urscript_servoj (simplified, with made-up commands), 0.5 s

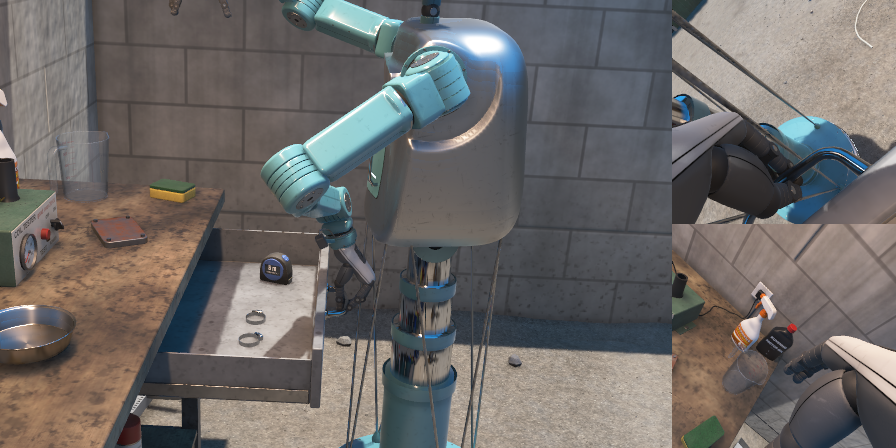R joints 105 30 -53 86 65 -109 44, 535 -190 599, 0 0 -100, 100 0 0, 96, tips 15 -12 123, 21 106 124, 4 106 125. L joints 65 25 -122 116 61 -63 -79, 187 120 40, 33 0 -94, 94 0 33, 0, tips 15 -42 124, 22 -51 126, 4 -45 123. Torso joints 384. Camera 214 1714 799, 0 -94 -34, -100 -2 5
right: servoj([1.8302, 0.5286, -0.9321, 1.5037, 1.1268, -1.9057, 0.7702])
right: rq_move(0)
right: set_thumb([0.015, -0.012, 0.123])
right: set_index([0.021, 0.106, 0.124])
right: set_middle([0.004, 0.106, 0.125])
left: servoj([1.1280, 0.4425, -2.1340, 2.0320, 1.0668, -1.0990, -1.3716])
left: rq_move(255)
left: set_thumb([0.015, -0.042, 0.124])
left: set_index([0.022, -0.051, 0.126])
left: set_middle([0.004, -0.045, 0.123])
set_torso([0.384])

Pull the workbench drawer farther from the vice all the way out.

right: servoj([1.8296, 0.5296, -0.9318, 1.5038, 1.1269, -1.9053, 0.7695])
left: servoj([1.1573, 0.6432, -2.1825, 2.0991, 1.0381, -0.8903, -1.6277])
left: rq_move(222)
left: set_thumb([0.015, -0.030, 0.124])
left: set_index([0.022, -0.062, 0.126])
left: set_middle([0.004, -0.059, 0.125])
